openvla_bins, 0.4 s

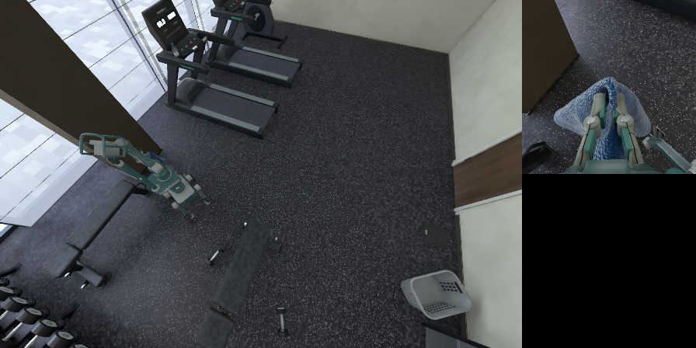R -1417 -255 2183, -12 -46 88, 99 -16 6, 5. Base. Camera 2624, -2 -45 -89

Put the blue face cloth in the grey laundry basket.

128 128 128 128 128 128 0 103 28 103
